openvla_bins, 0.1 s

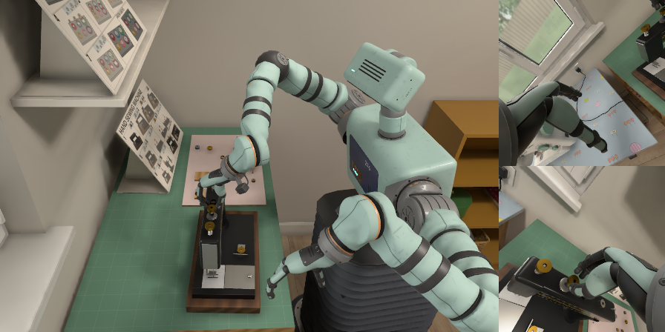R -97 98 1030, -3 80 60, -97 -17 18, 18, tips 13 24 105, 20 55 105, 6 55 105. L 89 226 751, -3 80 59, 98 -9 16, 81, tips 13 10 103, 18 -89 104, 3 -90 105. Base. Camera 966, 3 -81 -59

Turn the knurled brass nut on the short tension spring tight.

128 128 128 129 94 101 47 128 126 129 128 126 128 129 126 129 128 128 128 128 128 128 255 128 128 128 128 128 128 128 128 128 128 128 128
